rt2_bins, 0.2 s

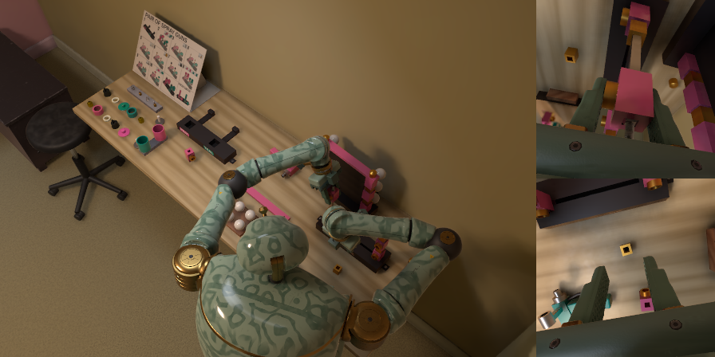R 382 -114 212, 23 -10 -97, -39 -92 0, 39. L 553 -29 205, -15 -37 -92, 92 -39 1, 41. Base. Camera -410 -201 1641, 54 23 -81, 35 -94 -3

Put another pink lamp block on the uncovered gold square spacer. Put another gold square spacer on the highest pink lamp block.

0 128 128 128 128 128 128 165 128 128 125 101 138 127 168 128 128 128
